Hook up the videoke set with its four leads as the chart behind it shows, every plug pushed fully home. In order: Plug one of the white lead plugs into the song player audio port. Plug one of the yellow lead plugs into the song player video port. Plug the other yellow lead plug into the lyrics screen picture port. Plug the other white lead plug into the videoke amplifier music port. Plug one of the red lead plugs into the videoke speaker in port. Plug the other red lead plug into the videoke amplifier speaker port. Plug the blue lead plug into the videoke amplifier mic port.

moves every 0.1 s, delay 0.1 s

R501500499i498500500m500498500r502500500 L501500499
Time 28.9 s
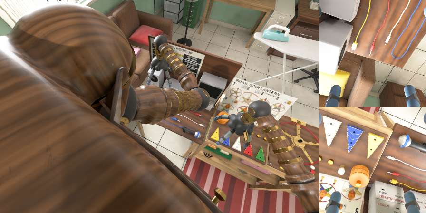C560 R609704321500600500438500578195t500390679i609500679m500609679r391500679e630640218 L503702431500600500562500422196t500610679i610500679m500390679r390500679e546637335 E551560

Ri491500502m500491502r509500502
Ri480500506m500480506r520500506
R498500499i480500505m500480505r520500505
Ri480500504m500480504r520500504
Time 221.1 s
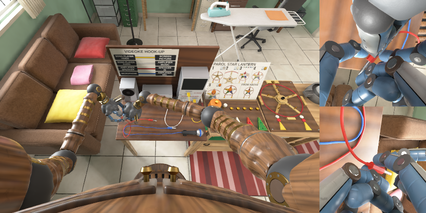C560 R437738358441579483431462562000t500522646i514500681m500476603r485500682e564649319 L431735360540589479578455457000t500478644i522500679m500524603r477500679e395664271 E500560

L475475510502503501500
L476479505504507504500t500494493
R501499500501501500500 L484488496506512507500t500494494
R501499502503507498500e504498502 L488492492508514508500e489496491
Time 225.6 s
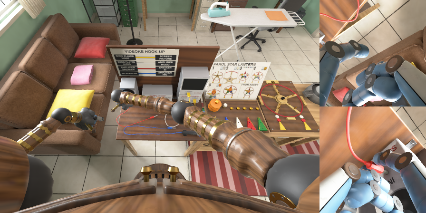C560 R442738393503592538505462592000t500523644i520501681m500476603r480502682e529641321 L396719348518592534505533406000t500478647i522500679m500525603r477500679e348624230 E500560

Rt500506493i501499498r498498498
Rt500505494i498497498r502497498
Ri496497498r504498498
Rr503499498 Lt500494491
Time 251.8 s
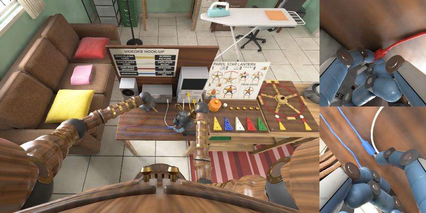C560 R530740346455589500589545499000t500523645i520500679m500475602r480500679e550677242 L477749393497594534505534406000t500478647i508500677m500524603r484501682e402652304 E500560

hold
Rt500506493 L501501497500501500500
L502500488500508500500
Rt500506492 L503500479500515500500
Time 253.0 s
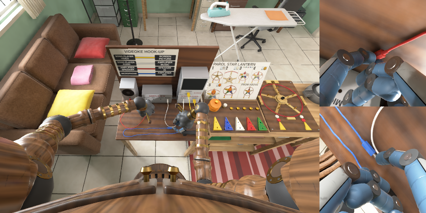C560 R531740346455589500589545499000t500522645i520500679m500475602r480500679e550677242 L480749380516594531453535419000t500478647i506500676m500524603r486498681e387642307 E500560

Rt500506494 L504501489499519499500e492480517
L504502490499519499500
Rt500506493 L505502490499519500500
Rt500506491 L505502489499519500500
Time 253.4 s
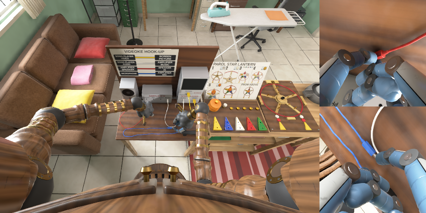C560 R531740346455589500589545499000t500522647i520500679m500476603r480500679e550677242 L482748377523594526435535433000t500478647i505501676m500524603r488496680e385636312 E500560

Rt500506490 L505502489499519500500i502497500
Rt500506491 L505502489499520500500i505495502
L506502488499520500500t500494490i506494503
L506502489498518500500i503494501
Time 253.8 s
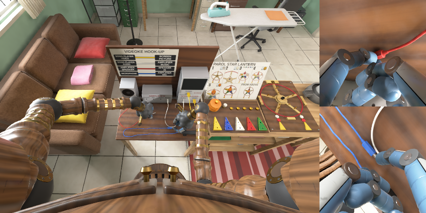C560 R531740346455589500589545499000t500523645i520500679m500476602r480500679e550677242 L484748373529594519418535455000t500478646i507500676m500524603r490496679e384628319 E500560

Rt500505493 L504501493498511500500i497497499e507486516
Rt500505494 Li490502495e505494508
hold
L501502498500500500500
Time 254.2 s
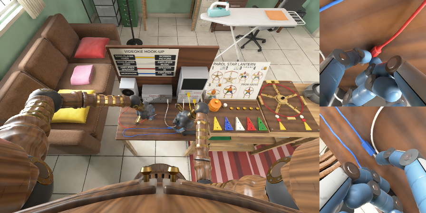C560 R530740346455589500589545499000t500522646i520500679m500475602r480500679e550677242 L485748370532594512411534469000t500478645i511495679m500524602r494499677e385622324 E500560

Rt500506493 Lt500494494i492506496
Rt500506491 Lt500494494i487510492
Rt500506491 Li506506500r492500501
Lt500494490i508504501
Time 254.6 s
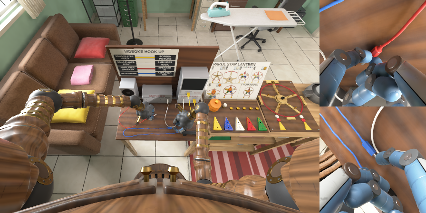C560 R531740346455589500589545499000t500522645i520500679m500476602r480500679e550677242 L485748370532594513411535469000t500478646i511497679m500524603r493500677e385623324 E500560

Li508500501r492498501
Li508495500r492499500
Rt500506493 Li507495500r492499501
Rt500506494 Lt500494493i504499500r491501501
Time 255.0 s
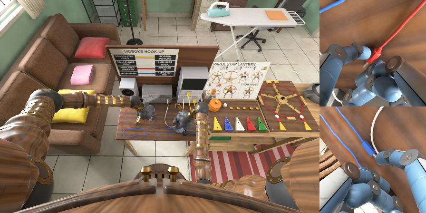C560 R531740346455589500589545499000t500523645i520500679m500475602r480500679e550677242 L485749370532594512411534469000t500478644i518499679m500524603r485499678e386623324 E500560

Li502502501r494501502
Rt500505493 Lt500494494i500503500r497501501
Lt500494494
Li500502500
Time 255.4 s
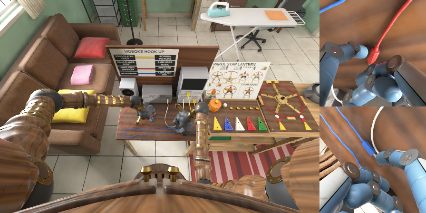C560 R531740346455589500589545499000t500522646i520500679m500476602r480500679e550677242 L485749370532594512411534469000t500478647i522498679m500525602r477499679e386623324 E500560

Rt500506491 Li500501500
Rt500506491 Lt500494492
Lt500494491
L499496498
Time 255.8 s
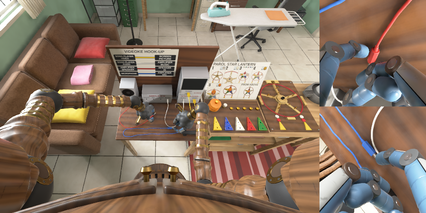C560 R531740346455589500589545499000t500523644i520500679m500476602r480500679e550677242 L485749370532594512411534469000t500478647i522500679m500524603r477499679e386623324 E500560

L493484495497499498500
R498498500t500506493 L484472491494499496500
R484489504500498500500 L474471487492498494500t500494493e471472496
R470482510500495500500t500505494 L468477483489497492500e468475489
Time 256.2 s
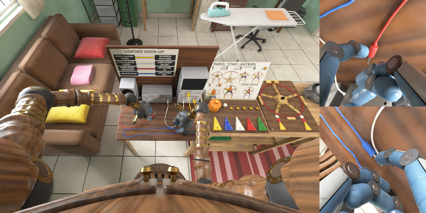C560 R529740346455589500589545500000t500523645i520500679m500475602r480500679e550677242 L480741367536593508413536466000t500478646i522500679m500525602r477499679e380618323 E500560

R467487519500490500500t500505494 L464480481487497491500t500494493
R470495527500486500500 L464480482487497490500
R472499531500484501500 L465480482487497490500
R473500531501484501500t500506491 L468480483488497491500t500494491
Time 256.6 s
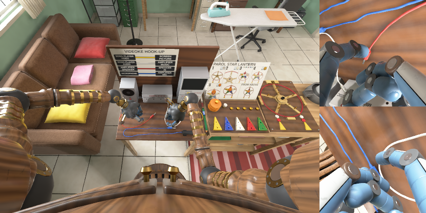C560 R515735356457590492588544515000t500522646i520500679m500476603r480500679e560677255 L465732359548588494420540455000t500478647i522500679m500524603r477499679e365610315 E500560

R472501531501485501500t500506491e528484564 L481487488493498494500
R469503529500487501500e519480564
R468509526501491502500e506480554
R468513520501496502500 Lt500494493
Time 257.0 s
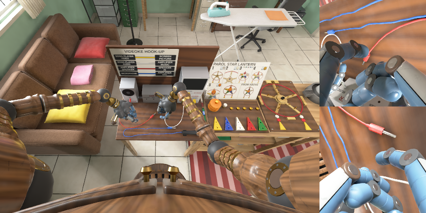C560 R501737369460590482583544533000t500523645i520500679m500476602r480500679e572670283 L458728355554583488425542449000t500478646i522500679m500525603r477499679e357610304 E500560

R480509510t500506493
Rt500506494 Lt500494493
R501499499
Rt500506493
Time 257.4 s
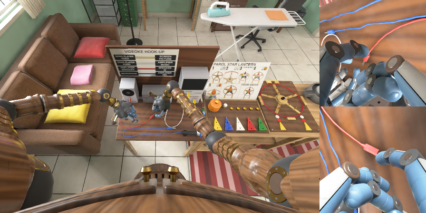C560 R494740372459589482582545535000t500522646i520500679m500475602r480500679e571666293 L458728355554583488424541449000t500478647i522500679m500524603r477499679e357610304 E500560

R501500500501499501500t500506493 Lt500494492
R498503500500492500500 Lt500494491
R494506500500485500500t500506490
R493507500500483500500t500506491 Lt500494492
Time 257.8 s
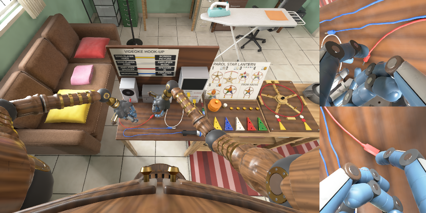C560 R492742373461589477577545545000t500523646i520500679m500476603r480500679e570664298 L458728355554583488424541449000t500478646i522500679m500524603r477499679e357610304 E500560

R493507500500482500500t500506490 Lt500494493
R493507500500482501500t500505492 Lt500494494
R494508499500485501500 Lt500494493
R497510499501491500500t500505493
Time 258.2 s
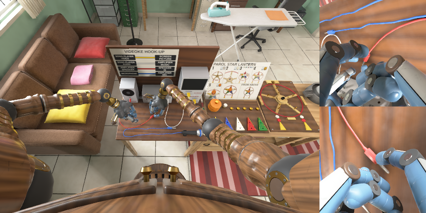C560 R489746372468589467563546563000t500523644i520500679m500476602r480500679e565657308 L458728355554583488424541449000t500478648i522500679m500525602r477499679e357610304 E500560

R500511499t500506494
R502507498 Lt500494491
R502501498t500506494
hold
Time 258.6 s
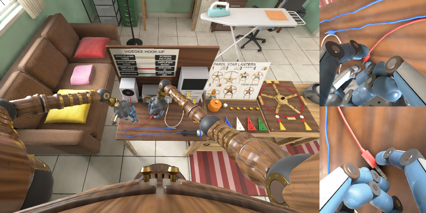C560 R489749372469589467561545565000t500522647i520500679m500475602r480500679e563656310 L458728355554583488424541449000t500478646i522500679m500524603r477499679e357610304 E500560

R501499499500500500500
Rt500506491 Lt500494493
Rt500506490i492500499r508500499
Rt500506491i484500492r516500492 Lt500494493
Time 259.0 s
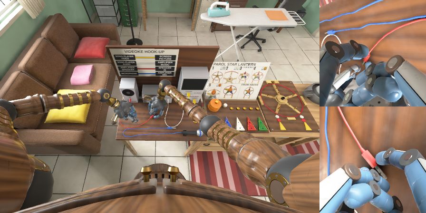C560 R489749372469589467561545565000t500523646i520500679m500476602r480500679e563656310 L458728355554583488424541449000t500478647i522500679m500525602r477499679e357610304 E500560

Ri483500491r517500491
Ri483500489r517500489
Rt500505493i484501489r516500489 Lt500494491
Rt500505494
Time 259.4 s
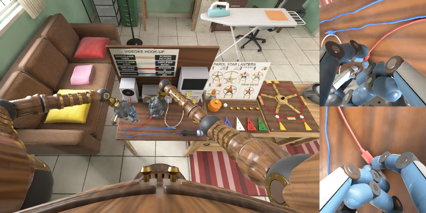C560 R489749373469589467561545565000t500523645i510500675m500476602r490500675e563656310 L458728355554583488424541449000t500478647i522500679m500524603r477499679e357610304 E500560

hold
hold
Rt500506491 Lt500494493
Rt500506490 Lt500494494
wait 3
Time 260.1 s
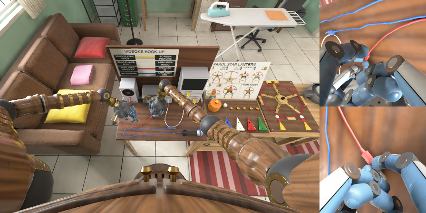C560 R489749372469589467561545565000t500523644i510500675m500476602r490500675e563656310 L458728355554583488424541449000t500478648i522500679m500524603r477499679e357610304 E500560

R501487497500502500500 L514502502497500499500t500494491e512507511
R500476495500504500500 L528505504494500497500t500494491e523515519
R499477492500509500500 L534506505493500497500e527520519
R499483488500514500500 L531505505493500498500e526519516
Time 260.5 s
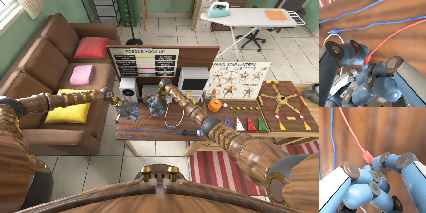C560 R489743371468590469564545562000t500522644i510500675m500475602r490500675e567660304 L466729356556581483426540447000t500478646i522500679m500524603r477499679e365615310 E500560

R498487485500516500500 L519502502496500498500t500494493e517512510
R497488485500516500500 L506500499e506505503
R497488485500516500500 Lt500494493e502503501
R497489486500515501500
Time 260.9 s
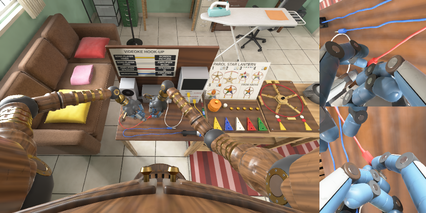C560 R487737366461590478578544545000t500523643i510500675m500476602r490500675e568668290 L472730357558579478426539445000t500478647i522500679m500525602r477499679e368618312 E500560

R499493491500509501500e501505487
R501498497499503500500 Lt500494491
hold
hold
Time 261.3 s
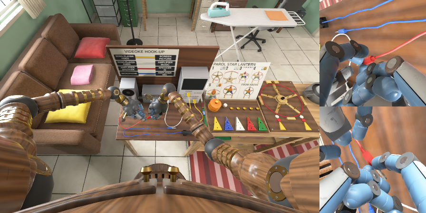C560 R487735364459589482582545535000t500523644i510500675m500475602r490500675e569669286 L472731358558579478426539445000t500478646i522500679m500524603r477499679e368618312 E500560

L501499499
L502500499t500494493
L507507503t500494494
R501499499 L513513507499501501500t500494493
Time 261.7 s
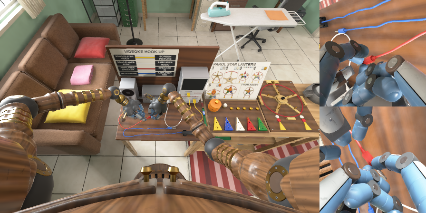C560 R487735363459589482582545535000t500522643i510500675m500476602r490500675e569669286 L473731357558579478426539445000t500478646i522500679m500525602r477499679e368618312 E500560

L515514508
L514511506
L512507503t500494491
L510504501
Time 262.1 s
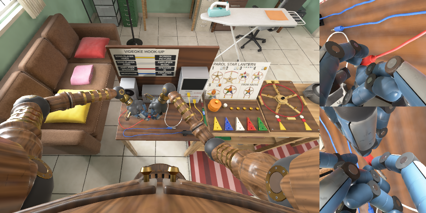C560 R487735363459589482582545535000t500523644i510500675m500475602r490500675e568669285 L478737361557579477426538445000t500478647i522500679m500524603r477499679e377624316 E500560

hold
L502499499
L501499499t500494493
Lt500494494
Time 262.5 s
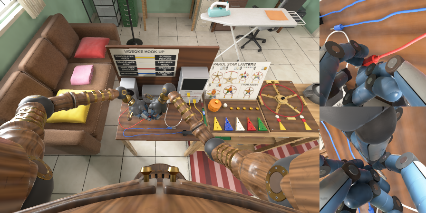C560 R487735363459589482582545535000t500522643i510500675m500476602r490500675e569669286 L480738361557579477426538445000t500478646i522500679m500525602r477499679e378624317 E500560

Lt500494493i492500499r508501499
hold
Li492500499r508500499
Lt500494492i494500500r506500500
Lt500494491i492501499r507500499
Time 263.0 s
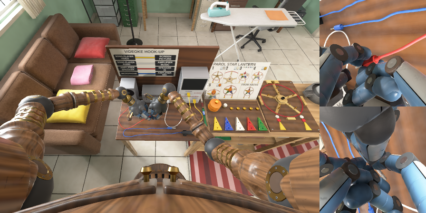C560 R487735364459589482582545535000t500523644i510500675m500475602r490500675e569669286 L481738361557579477426538445000t500478647i516500678m500524603r484500678e378624317 E500560

Li492501499r508500499
Lt500494493i492501499
Li489501497r510499497
Li487500494r513499494
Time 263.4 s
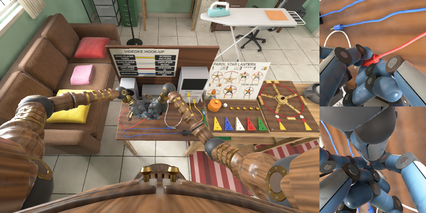C560 R487735363459589482582545535000t500522643i510501675m500476602r490501675e569669286 L480738361557579477426538445000t500478647i515500682m500525602r484500682e378624317 E500560

Li489500494r516499492
hold
hold
hold
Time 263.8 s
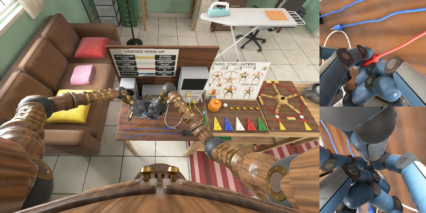C560 R487735363459589482582545535000t500523644i510501675m500475602r490501675e569669286 L480738361557579477426538445000t500478647i515500682m500524603r485500682e378624317 E500560

Rt500506494i508500500r492500500
Rt500505495r492500501
Rr492500500
Rt500506491i511500503r489500502
